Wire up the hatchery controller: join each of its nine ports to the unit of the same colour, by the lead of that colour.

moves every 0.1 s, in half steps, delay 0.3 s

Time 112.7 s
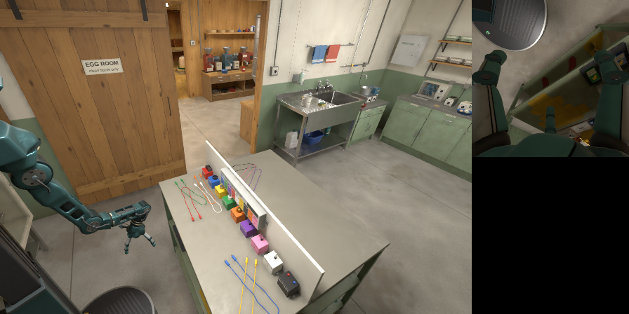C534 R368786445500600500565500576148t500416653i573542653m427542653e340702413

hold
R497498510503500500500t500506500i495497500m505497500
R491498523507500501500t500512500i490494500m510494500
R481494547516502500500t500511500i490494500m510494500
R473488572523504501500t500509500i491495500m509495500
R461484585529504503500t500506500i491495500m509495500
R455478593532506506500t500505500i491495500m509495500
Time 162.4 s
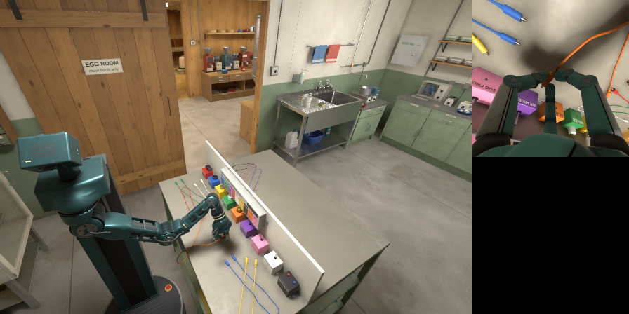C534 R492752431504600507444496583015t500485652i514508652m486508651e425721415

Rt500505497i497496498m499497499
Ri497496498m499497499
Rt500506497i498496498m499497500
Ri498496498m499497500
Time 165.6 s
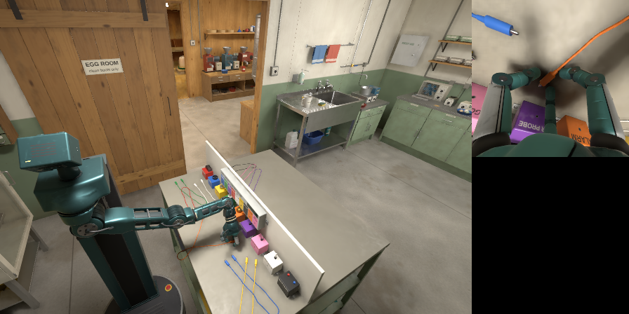C534 R502767436500600500452500588035t500472652i522513652m479512652e435703421

Rt500497501i505503502m494504502
Rt500495502
hold
Rt500497501i503502501m496502501
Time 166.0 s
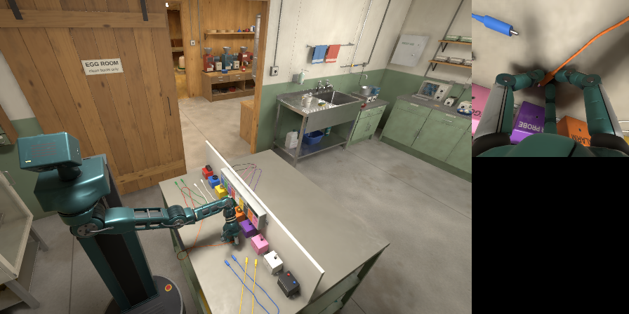C534 R502767436500600500452500588021t500479651i516509650m485509650e435703421

R500488497t500497501
R497472497t500497501
R493456496t500499500
R487444494
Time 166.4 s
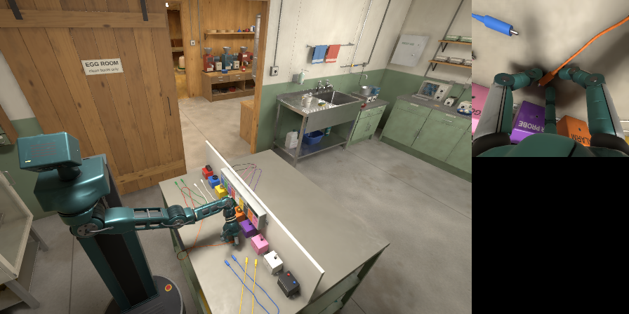C534 R502766436500600500452500588035t500474652i522513652m478513652e435703421

R481436489
R475432486
R475442486
R481454489
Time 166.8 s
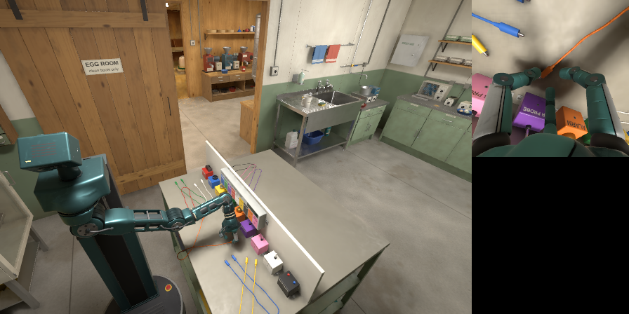C534 R500757435500600501452500588036t500473652i522513652m478513652e433707421

R490474494
R497490497
hold
hold
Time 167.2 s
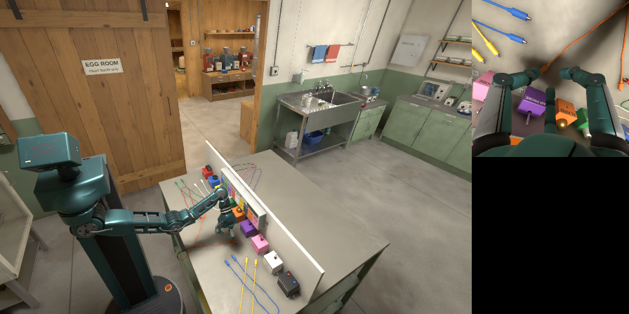C534 R496745432501600501452500588036t500473652i522513652m478513652e431710419

hold
R501502496503504497500t500504500i497498500m503498500
R505502491507508495500t500508497i490494496m510494496
R510504485512514492500t500502500i499499500m501499500
R514504483519520487500t500505499i494497498m506497498
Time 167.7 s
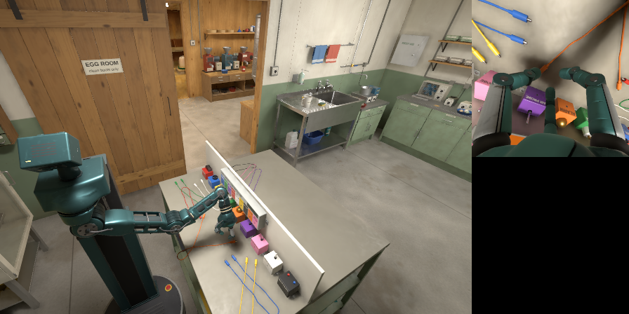C534 R496745432500600501452500588036t500473652i522513652m478513652e431710419

R517502483521524484500t500514494i483490491m517490491
R517496486523524483500t500502500i498499500m502499500
R519492487523524483500t500494503i507504504m493504504
R519488490524524481500
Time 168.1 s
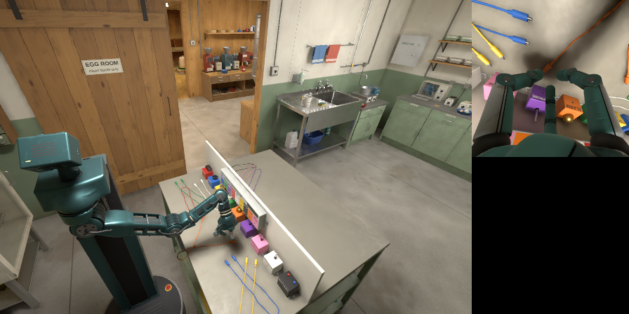C534 R498746429508599511463493592021t500480651i516509650m484509650e431714415

R518484491524522481500
R518482494524522481500t500499500
R520476496524522481500
R520472496523522480500
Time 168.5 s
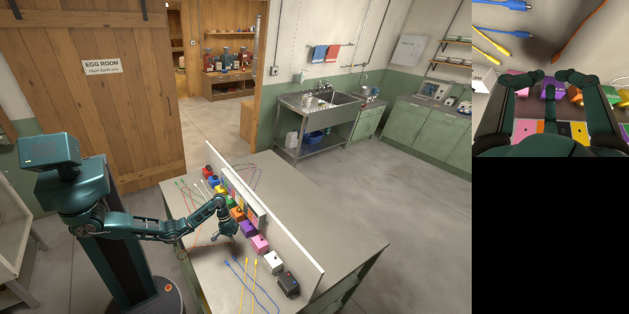C534 R503744427525594525478481596025t500478653i518510652m482510652e430718410

R520468498525520480500
R519466503525520480500
R517460504525518480500
R518456507525518480500
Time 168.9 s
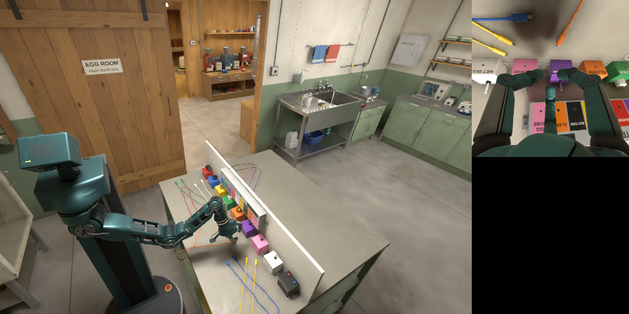C534 R508738427542584535489467594027t500478652i519511653m481511653e429721406

R516452509528516479500
R515448513528516479500
R514444514528514479500
R511440518530514481500
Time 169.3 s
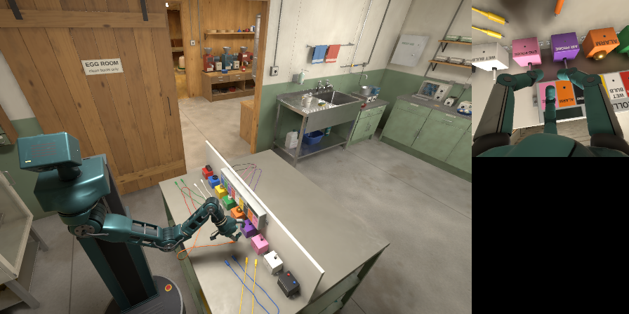C534 R512729428559569543495450587027t500478652i519511653m481511653e428723404

R510436519530512481500
R509432523530510481500
R506430526531510482500
R504428527532508480500
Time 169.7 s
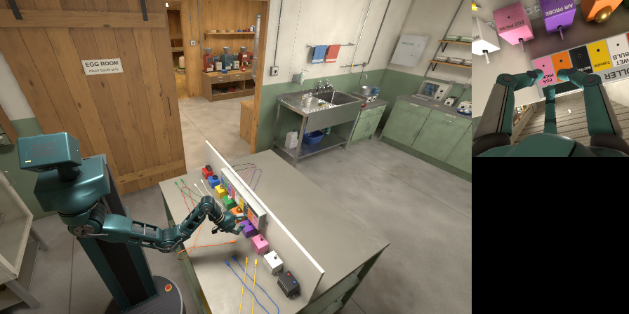C534 R515716432573549548496433574027t500478652i519511653m481511653e427723404

R501426530532506480500
R498424533533506483500
R494424535534504485500
R494428535531502485500
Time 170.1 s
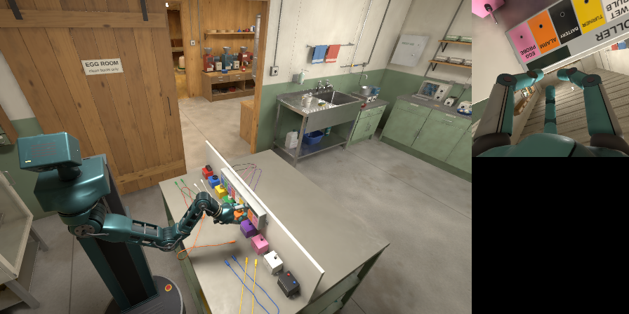C534 R517701437581527552490419558027t500478652i519511653m481511653e428722406

R494444529523500488500
R496462520515500492500
R497480510
hold
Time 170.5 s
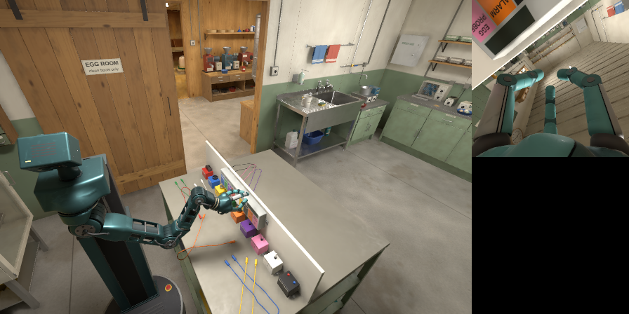C534 R516685445585506553482409538027t500478652i519511653m481511653e429720409

hold
hold
R495512496506504505500
R490526494512508510500
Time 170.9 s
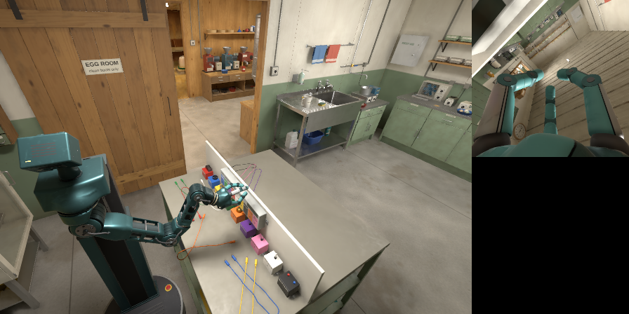C534 R515681447585501553480408534027t500478652i519511653m481511653e429719410

R481542492518510516500
R478552489523514519500
R475556486524516521500
R474558488526516522500
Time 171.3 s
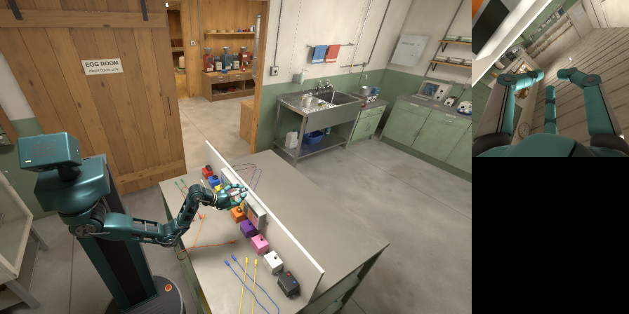C534 R514684446586502550486405529027t500478652i519511653m481511653e426722409

R474558488526516522500
R476558488525516524500
R476558488525516524500
R475558486526516522500
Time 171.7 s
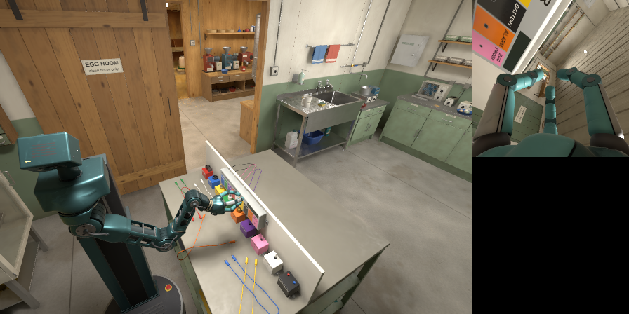C534 R508697443591508541503401512027t500478652i519511653m481511653e420729407

R475558486526516522500
R475558486526516522500
R475558486526516522500
R475558486527516523500
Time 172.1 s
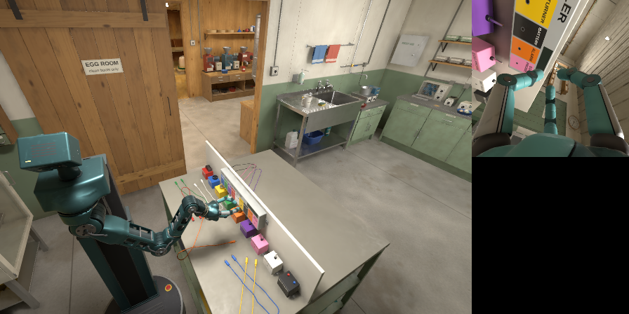C534 R503709440593517532520402492027t500478652i519511653m481511653e414735405

R478556486526516525500
R478558486525516524500
R475558486526516522500
R475558486526516522500
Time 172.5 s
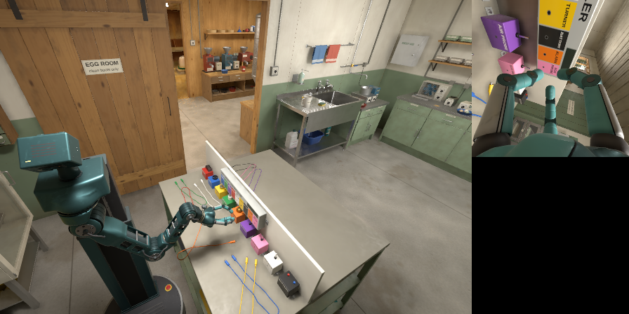C534 R498722437593527525534411470027t500478652i519511653m481511653e408739401

R476556485526516522500
R476558485526516522500
R475558486526516522500
R478558486526516522500
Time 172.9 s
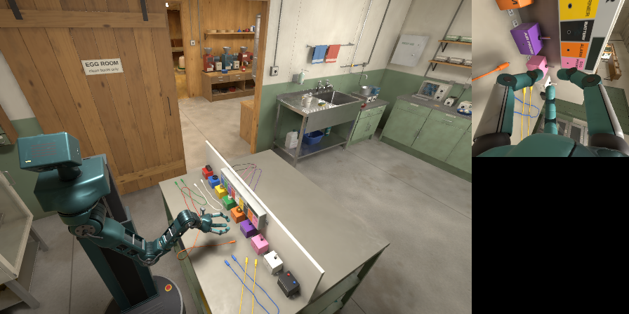C534 R493735434590539520543425450027t500478652i519511653m481511653e401744398

R478556486526516522500
R478554486523514522500
R481544489518512518500
R487532491514510512500
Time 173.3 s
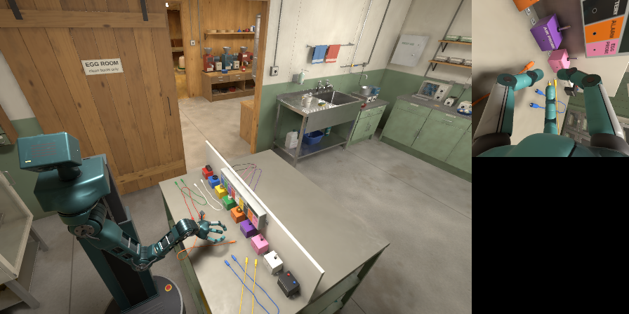C534 R488747430585550518547444432027t500478652i519511653m481511653e394747394

R493518496508506506500
hold
hold
hold
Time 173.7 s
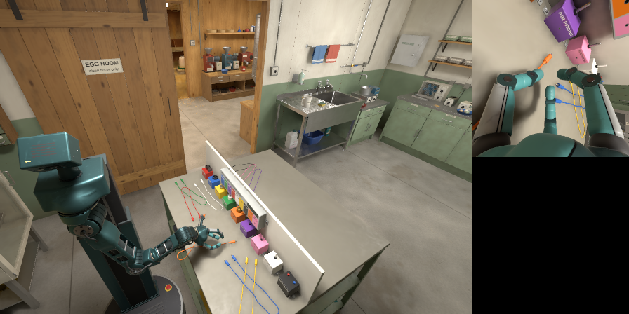C534 R484756428580557517546458422027t500478652i519511653m481511653e390748392

hold
R512502502
R525506508
R542512515
R556516521
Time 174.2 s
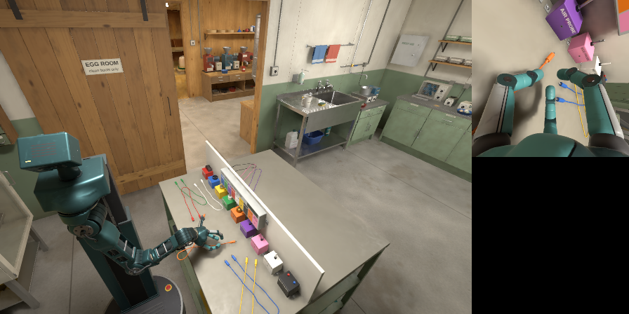C534 R484756428580558517547459422027t500478652i519511653m481511653e390748392

R558518521
R555518518
R541520514
R526520509
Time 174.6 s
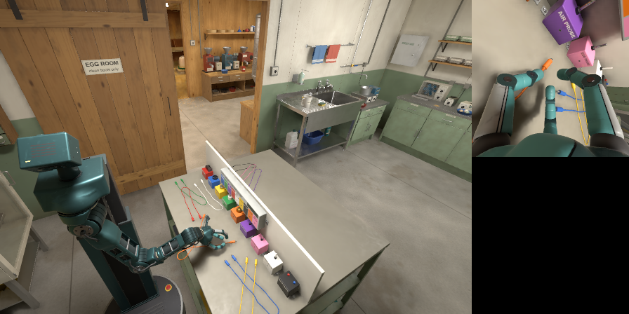C534 R492759431580558517547459422027t500478652i519511653m481511653e396746394

R513516503
R506510502
R503512500
R500514500t500503500i497498500m503498500
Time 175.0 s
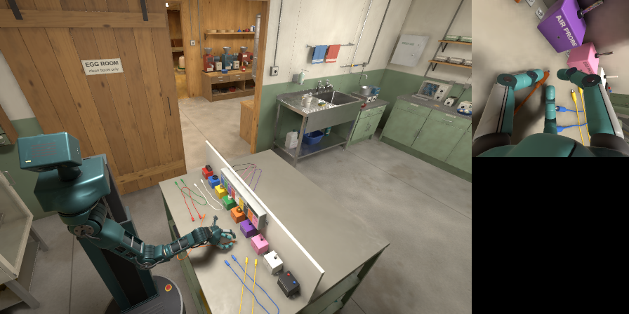C534 R502763435580558517547459422027t500478652i519511653m481511653e403743396

R498512499t500508500i492496500m508495500
R498510499t500510501i495497500m505497500
R500508500t500504501i495497500m505497500
R500508500t500500499i498499499m502499499
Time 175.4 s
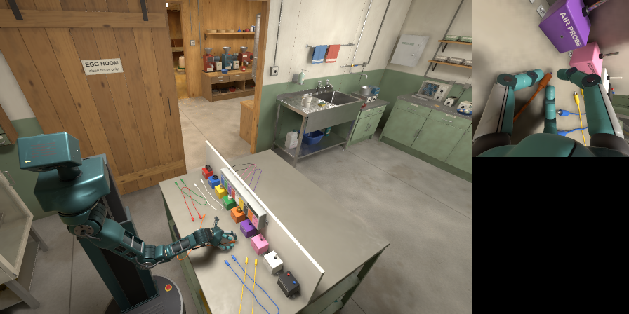C534 R502766435580557517546459422024t500480652i518510653m482510653e402743396

Rt500502497i495497497m506497497
Rt500502498
hold
R498502499m504498498
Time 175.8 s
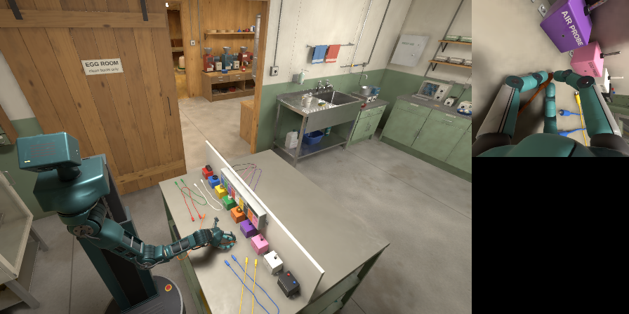C534 R502766435580557517546459422012t500486652i512507652m487508653e402743396

hold
R500502500
hold
hold
R500500500t500503499m505497498
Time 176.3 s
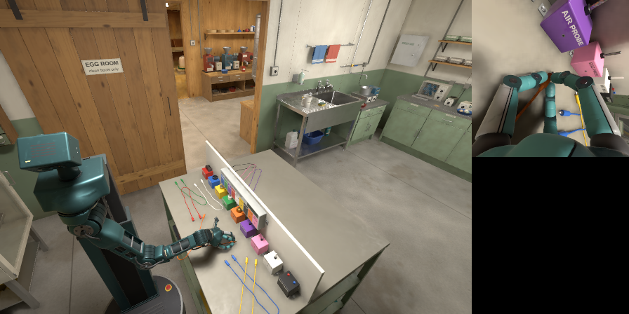C534 R502766435580557517546459422009t500486652i509505650m488507652e402743396

R500496500i499499500
R500494500i499500500m504497498
R500490500t500502499i501500500m504498498
R500486500
R500482500
R500476500t500503499
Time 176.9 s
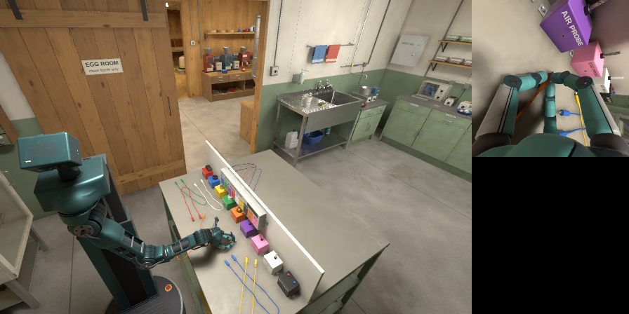C534 R502766435580558517547459422009t500485652i508505650m488507652e403743396

R500468500
R500456500500498500500
R504448501500496500500
R512448505500490500500
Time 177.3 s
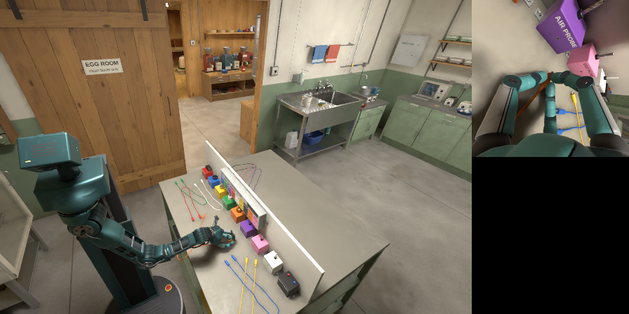C534 R502761435580557517547459422010t500485652i509505650m488507652e404742396

R520456507500484500500
R533468510500476500500
R541480511500470500500
R536486510502470501500
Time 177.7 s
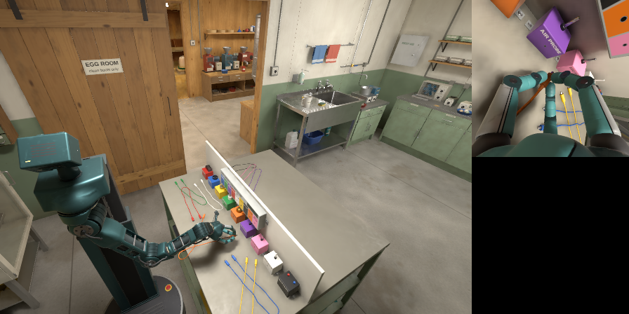C534 R504751436579557522551459424010t500485652i509505650m488507652e410739396

R528490508502476501500
R515494507500486500500
hold
Rm503497499
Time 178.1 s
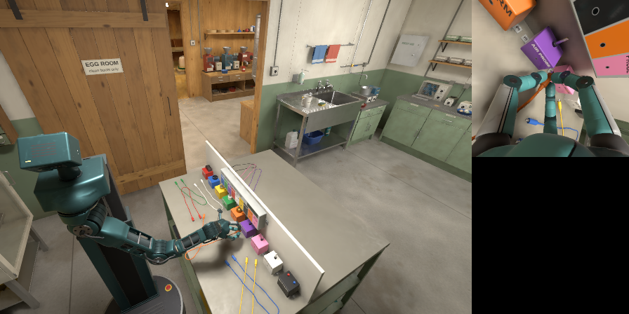C534 R511747438573558537565459436010t500485652i509505650m488507652e421731395

hold
hold
R507502501
R515502507
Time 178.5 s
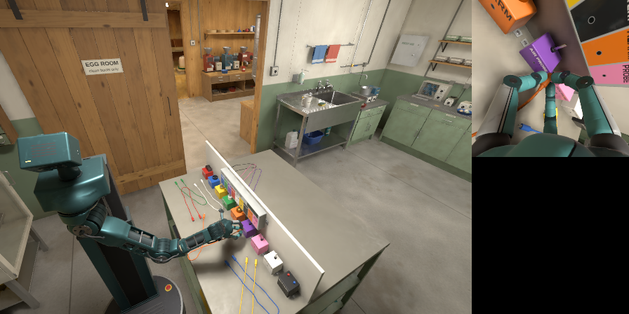C534 R512746439571558540567459438010t500485652i509505650m487507653e422730395

R524504512m503497498
R531506516
R530510515
R524508512m503497498
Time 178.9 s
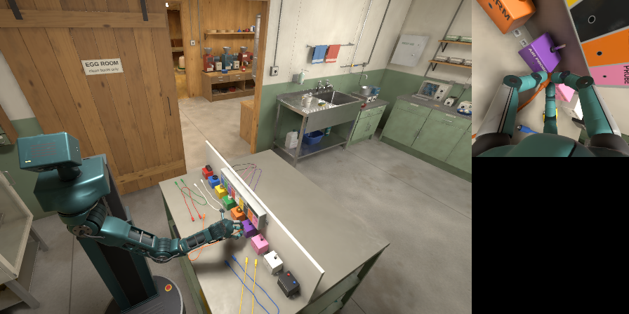C534 R514747440571558540567459438010t500485652i509505650m488507653e424728396

R515508507m503497498
R507506504m503497498
R502508501m502497498
R500508500m502497498
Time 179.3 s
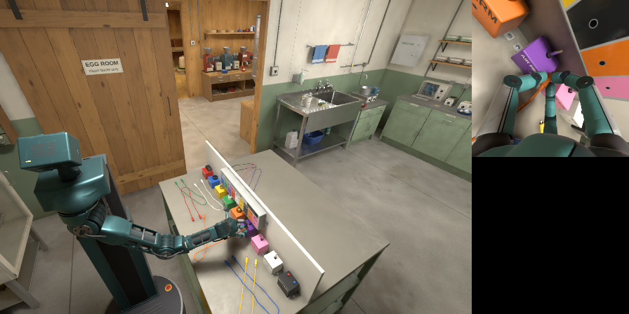C534 R520748443571558540567459438010t500485652i509505650m488507653e428724398

R500510500m502497499
R500508500m503497499
Rm503497499
Rm503496498
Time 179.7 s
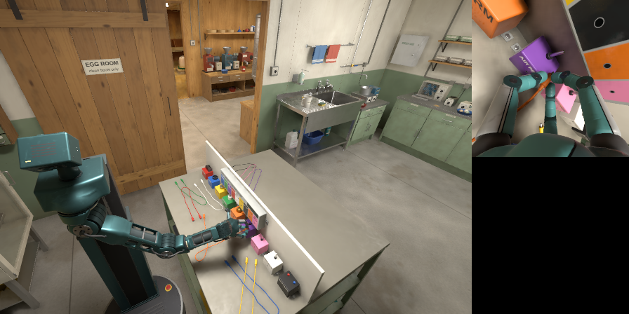C534 R521750443571557540567459438010t500485652i509505650m487507652e428724398

R500504500m503496498
Rt500502499m502497498
R497506497t500501500m501499500
R494510498t500499500m499500500
